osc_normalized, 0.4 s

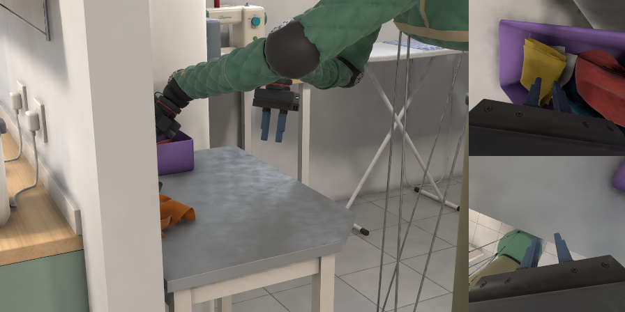R 480 -145 92, 20 19 -96, 71 -71 0, 30. L 814 -262 60, 66 11 -74, -73 -13 -67, 23. Base. Camera 1019 1442 560, -25 -92 -30, -96 27 -2

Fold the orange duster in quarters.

[0.000, 0.000, 0.000, 0.000, 0.000, 0.000, 0.46, -0.043, -0.010, 0.151, -0.021, 0.129, -0.004, 0.58, 0.000, 0.000, 0.000]
